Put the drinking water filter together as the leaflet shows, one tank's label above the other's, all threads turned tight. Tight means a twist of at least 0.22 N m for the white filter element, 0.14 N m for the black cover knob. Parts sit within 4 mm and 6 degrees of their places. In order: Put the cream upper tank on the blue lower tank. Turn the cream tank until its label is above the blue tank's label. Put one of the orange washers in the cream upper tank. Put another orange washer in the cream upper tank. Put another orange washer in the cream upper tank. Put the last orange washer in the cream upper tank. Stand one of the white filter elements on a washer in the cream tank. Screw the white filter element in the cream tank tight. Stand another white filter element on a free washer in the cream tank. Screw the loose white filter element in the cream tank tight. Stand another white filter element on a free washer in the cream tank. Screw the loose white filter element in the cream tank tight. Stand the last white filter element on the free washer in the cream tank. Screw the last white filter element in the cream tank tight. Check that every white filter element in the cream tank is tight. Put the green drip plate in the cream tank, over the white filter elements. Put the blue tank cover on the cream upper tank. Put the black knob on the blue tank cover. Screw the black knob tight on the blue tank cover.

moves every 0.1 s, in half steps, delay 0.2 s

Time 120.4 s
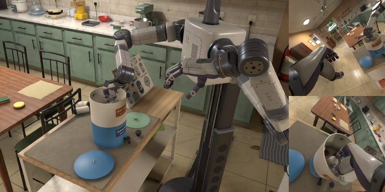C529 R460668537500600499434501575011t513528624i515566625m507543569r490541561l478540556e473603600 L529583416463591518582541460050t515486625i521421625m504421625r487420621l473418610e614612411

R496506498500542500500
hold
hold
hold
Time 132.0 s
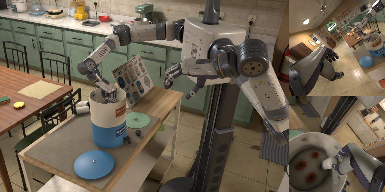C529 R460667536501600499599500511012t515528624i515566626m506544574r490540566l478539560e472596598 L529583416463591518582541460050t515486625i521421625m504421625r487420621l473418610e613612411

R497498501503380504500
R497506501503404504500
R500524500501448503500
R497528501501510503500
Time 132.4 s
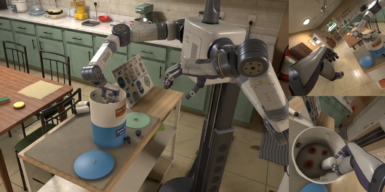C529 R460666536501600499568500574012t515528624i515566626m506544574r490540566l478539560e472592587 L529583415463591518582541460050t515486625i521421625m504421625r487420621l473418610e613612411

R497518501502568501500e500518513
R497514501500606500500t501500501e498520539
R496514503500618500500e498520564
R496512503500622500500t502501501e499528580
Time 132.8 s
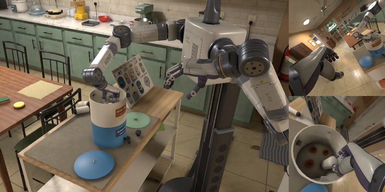C529 R460669536500600500579500562013t514527624i515566626m506544574r490540566l478539560e472594585 L529583416463591518582541460050t515486625i521421625m504421625r487420621l473418610e613612411

R496512503500622500500i500499499e506524598
R498512504500622500500t503501500e509518604
R498512504500622500500e515504609
R498512504498622499500e521500608
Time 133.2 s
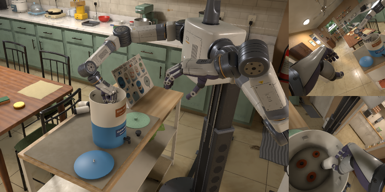C529 R460669536499600500596501473012t513528624i515567625m506544574r490540566l478539560e473598606 L529583416463591518582541460050t515486625i521421625m504421625r487420621l473418610e613612411

R498512504498622499500t503502500e528492607
R500512504499612497500t502507499i501493499m500500498r500500499l500500499e525482585
R501512503499598497500m500500497r500501498l500500498
R501512503498584499500m500500497r500500497l501500497
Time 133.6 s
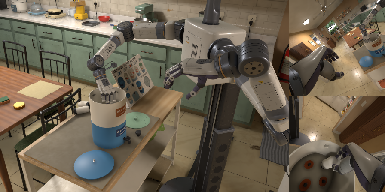C529 R459669536499600501554501416012t514528624i515567625m506544574r490540566l478539560e476597622 L529583416463591518582541460050t515486625i521421625m504421625r487420621l473418610e613612411

R501512503500576500500m500500497r500500497
R501512503499568497500r500500498
R501512503499560497500m500500498r500501498l500501499
R501512503499556497500m500500498l500501498
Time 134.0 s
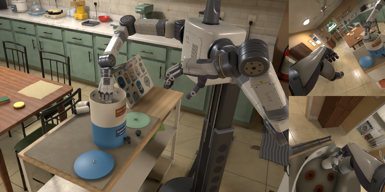C529 R459669536499600501499501400012t513529624i515567625m507544571r490540563l479539557e479590631 L529583416463591518582541460050t515486625i521421625m504421625r487420621l473418610e613612411

R504512502501558498500m500500498r500501498
R504512502501566498500m500500498
R502512501500574500500m500500498r500501498l500500498
R502512501498580499500t504505499i501494499m500500498
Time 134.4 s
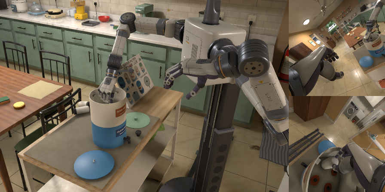C529 R460669536500600501455501411011t512529624i515567625m507544568r490541560l479540555e480588633 L529583416463591518582541460050t515486625i521421625m504421625r487420621l473418610e613612411

R502512501498596499500i501495499
R500510500500612500500t504504499e483556442
R500510500500620500500e476548416
R501510498500620500500t503506499i500493498e477544402
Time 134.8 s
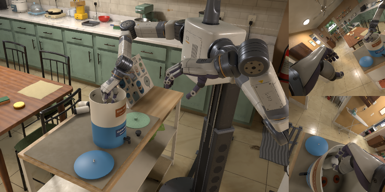C529 R460669537500600500415500447011t513529624i515567625m507544566r490542559l479540553e480597632 L529583416463591518582541460050t515486625i521421625m504421625r487420621l473418610e613612411

R501510498500622500500e484550397
R501510498500622500500m500500501l500500501e491548396
R501510498501620498500i501495499r500499501e488512397
R501510498501622498500m500500502e486478398
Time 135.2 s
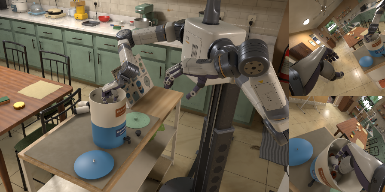C529 R460669537500600499407500537012t513528624i515566625m507544566r490542559l478540553e475608609 L529583416463591518582541460050t515486625i521421625m504421625r487420621l473418610e613612411

R498510499503620499500i501494499r500499502l501500501e487458408
R498508499502612501500e491454426
R498508499502576501500m500500501e496472451
Rl500500501e499490479
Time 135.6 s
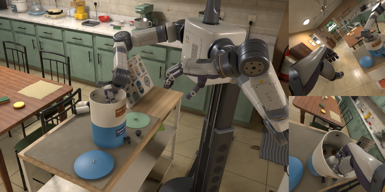C529 R460670536501600500455501589012t513529624i515567625m507544568r490541561l479540554e473604595 L529583416463591518582541460050t515486625i521421625m504421625r487420621l473418610e613612411

hold
hold
hold
R497494501t501503499i500497499e497482501
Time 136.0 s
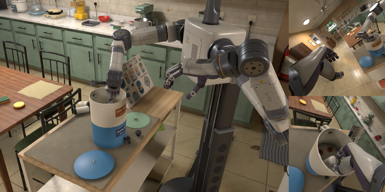C529 R460670536500600500476500597011t513529624i515567625m507544568r490541561l479540555e473600589 L529583416463591518582541460050t515486625i521421625m504421625r487420621l473418610e613612411

R497482501500494500500t499500500i500501500e495456497
R496482500499456502500t500499500e493432501
R498490499498412499500t501498501m499500506r500499505l500499504e493432521
R504498502500388500500t502504499i500496499m499500505r500499504e496444543
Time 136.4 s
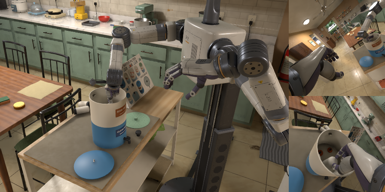C529 R459667536500600500465500594011t513530624i515567625m507544568r490541561l479540555e472592589 L528583415463591518582541460050t515486625i521421625m504421625r487420621l473418610e613612411

R504498502500384500500t501499500i500498500m500500504r500500504
R502500501500382500500t501506499i501494499r499500500e502456571
R497500501500382500500t501511497i501489497m500500497r500500497l501500497
R497500501500380500500t500497501i499502501m500500501r500500501l501500500e513464592
